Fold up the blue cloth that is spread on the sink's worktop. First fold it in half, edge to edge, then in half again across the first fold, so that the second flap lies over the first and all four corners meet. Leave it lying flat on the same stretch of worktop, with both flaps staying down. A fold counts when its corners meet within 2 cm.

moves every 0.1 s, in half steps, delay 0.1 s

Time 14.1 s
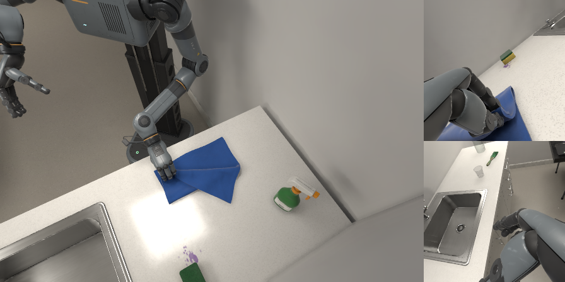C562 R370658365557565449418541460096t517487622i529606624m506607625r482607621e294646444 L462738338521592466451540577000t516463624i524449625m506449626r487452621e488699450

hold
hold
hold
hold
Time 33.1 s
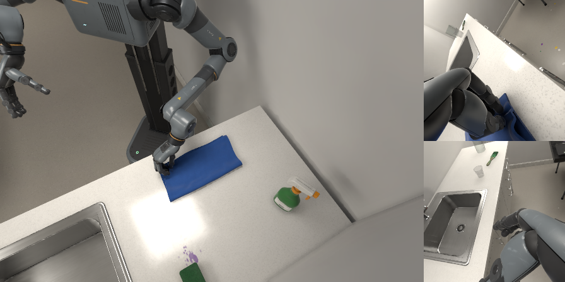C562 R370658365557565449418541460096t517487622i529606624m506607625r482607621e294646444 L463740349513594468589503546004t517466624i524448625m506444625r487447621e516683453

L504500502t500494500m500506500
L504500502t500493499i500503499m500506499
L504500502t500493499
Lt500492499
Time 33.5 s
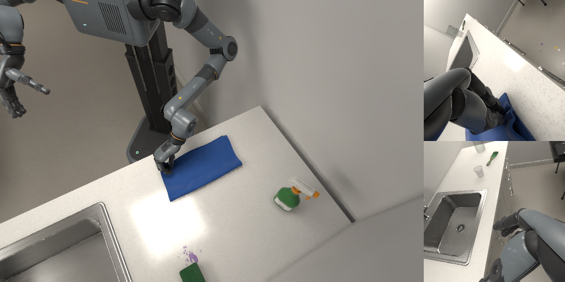C562 R370658365557565449418541460096t517487622i529606624m506607625r482607621e294646444 L463740350513594468589503546000t517462624i524450625m506451625r487452621e517683453

L503500501m500501500
L503500501t501491497i500504499m500503499
L503492501t503478490i499513494m500507496
L500480500t505466482i498521490m500511494
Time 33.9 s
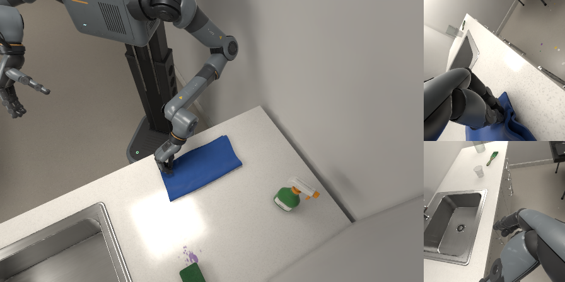C562 R370658365557565449418541460096t517487622i529606624m506607625r482607621e294646444 L464740350513594468589503546000t516458624i524449625m506451625r487452621e517682454

L498470497t506463480i498523489m500512493
L496470493t507465480e501500495
L495486491e496506493
L494506490i498522489
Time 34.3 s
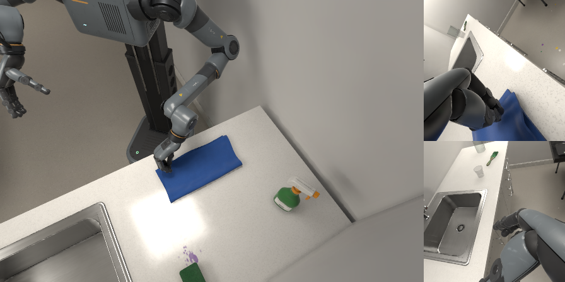C562 R370658365557565449418541460096t517487622i529606624m506607625r482607621e294646444 L464735349513594468589503546000t515455623i524451625m506451625r487452621e518682453

L497522490t502502501i500498500m500498499r500496500
L496528493
L499520498
L500506500t501494498i500505498m500501499r500499500
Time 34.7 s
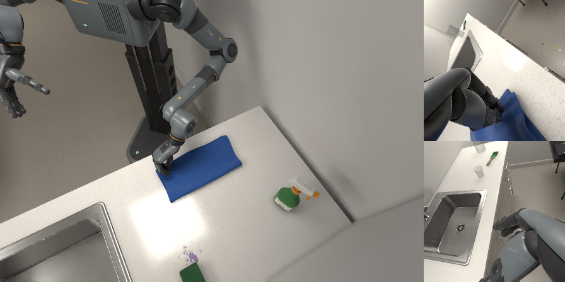C562 R370658364557565449418541460096t517487622i529606624m506607625r482607621e294646444 L463738347513594469589503546000t516457624i524448625m506449625r487449621e516684451

Lt502491497i499507498m500502499
Lt501493497i500506498
Lt501498499i500503499m500501500
Lt500501500i500501499m500500499
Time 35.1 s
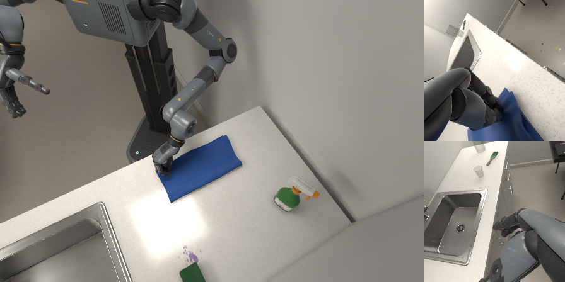C562 R370658365557565449418541460096t517487622i529606624m506607625r482607621e294646444 L463739347513594468589503546000t516456623i524448625m506449625r487448621e516684451

Lt501500499i500501499m500500499
hold
Lt501497499i500503499m500501500
L500494500t500503500i500498500m500496501r500495501
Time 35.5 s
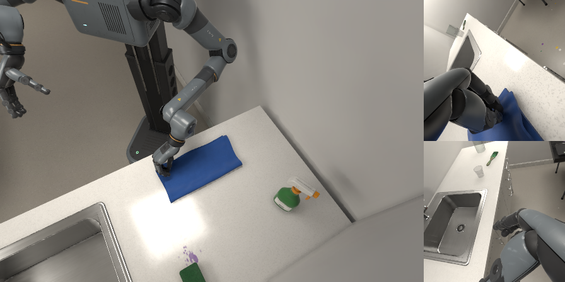C562 R370658365557565449418541460096t517487622i529606624m506607625r482607621e294646444 L463739347513594468589503546000t516458623i524447625m506449624r487448621e516684451

L500486500t500518502i501484502m500483502r499484501
L500478500t500528501i503471501m500472502r498473501
L500476500t500530500i502477500m500472500r498473499
L500478500i502482499
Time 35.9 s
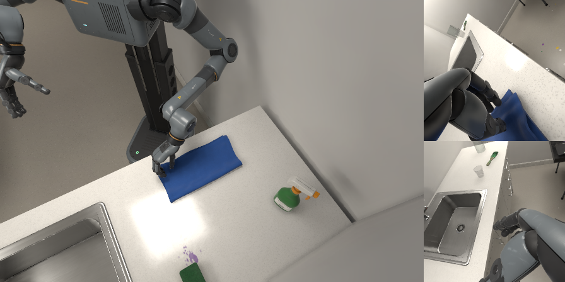C562 R370658364557565449418541460096t517487622i529606624m506607625r482607621e294646444 L463736347513594468589503546033t516477624i526427626m506428626r485428623e517683451

L501486502500496500500i501492499
L500492500502494499500
L500498500501496497500t501500500i500499499
L500502500
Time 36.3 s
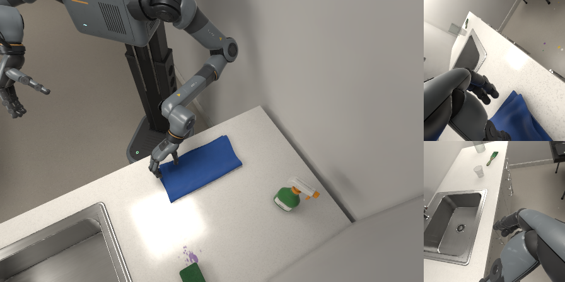C562 R370658365557565449418541460096t517487622i529606624m506607625r482607621e294646444 L463733347515594469588502548059t516491623i527416625m506416625r484416621e517683451

L500508500500498500500
L500514500
L500518500
L500520500
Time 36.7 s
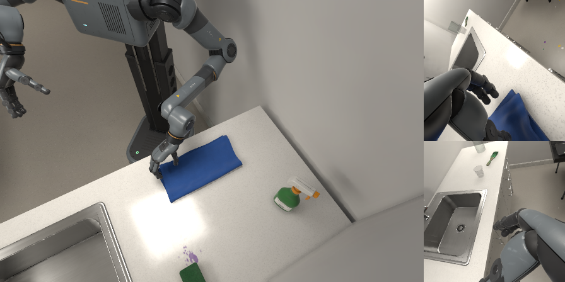C562 R370658365557565449418541460096t517487622i529606624m506607625r482607621e294646444 L463735347515594469587502549058t517491623i527416624m506416625r484416621e516684452

L500520500
L500518500
L500516500
L500510500
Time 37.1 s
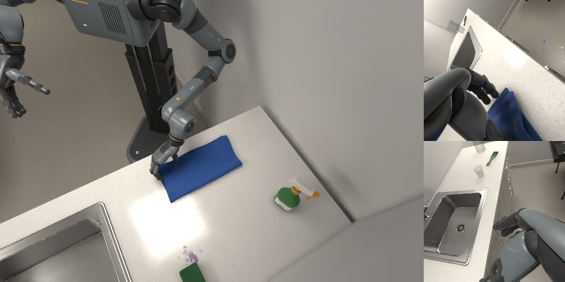C562 R370658364557565449418541460096t517487622i529606624m506607625r482607621e294646444 L463739347515594469587502549058t517491623i527416624m506416625r484416621e515685452

hold
hold
L502502503t500498500i500502500m500502499r500501500
L505502504t500494500i499505500m500505499r500505500
L506502503i499505500m500505500
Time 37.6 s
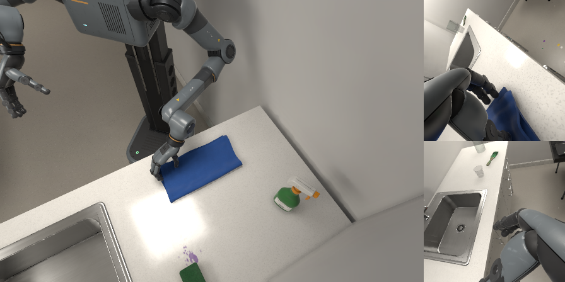C562 R370658364557565449418541460096t517487622i529606624m506607625r482607621e294646444 L463741347515594469587502549058t517490623i527416624m506416625r484416621e515685452

L506500503t500495500i500505500m500505500r500505500
L506500503t500496500i500505500m500505500r500505500
L505500504t500496500i500505500m500505500r500505500
L505500504i500505500m500505500r500505500
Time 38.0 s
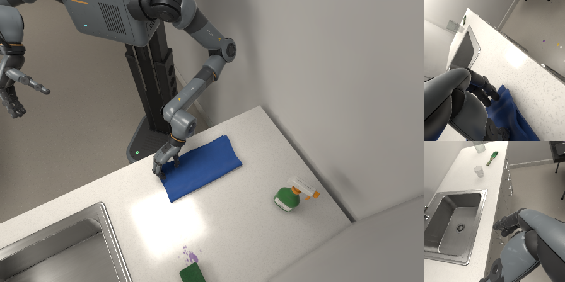C562 R370658365557565449418541460096t517487622i529606624m506607625r482607621e294646444 L464741348515594469587502549045t517484623i526422625m506422624r485422621e515684453

L506500503t500496500i500505500m500505500r500505500
L505500501i500505500m500505500r500505500
L505500501t500496500i500504500m500505500r500505500
L506500503t500496500i500504500m500505500r500505500
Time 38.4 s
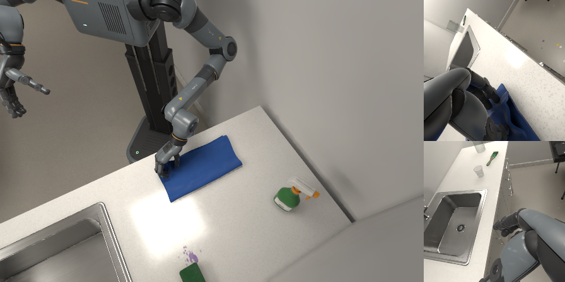C562 R370658365557565449418541460096t517487622i529606624m506607625r482607621e294646444 L465741349515594469587502549035t517480623i526428625m506429624r485428621e516683454

L505500504t500496500i500504500m500505500r500505500
L505500504t500496500i500504500m500505500r500505500
L504500502t500496500i500504500m500505500r500505500
L504500502t500496500i500505500m500505500r500505500
